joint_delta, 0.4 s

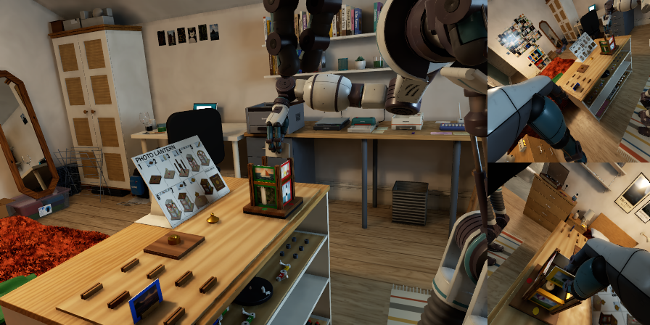R joints -13 62 34 89 106 -89 -82, 419 -667 240, 8 7 -99, 38 92 9, 0, tips 21 49 152, 34 65 154, 9 66 154. L joints 90 127 -56 135 133 -72 -33, 247 454 572, 0 0 -100, -71 70 0, 119, tips 22 14 152, 30 -130 154, 6 -130 154. Torso joints 557. Base. Camera 294 758 568, 17 -95 -25, -98 -16 -8

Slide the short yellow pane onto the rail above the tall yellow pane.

R517514466478510495505500t501519493i497490496m498490495
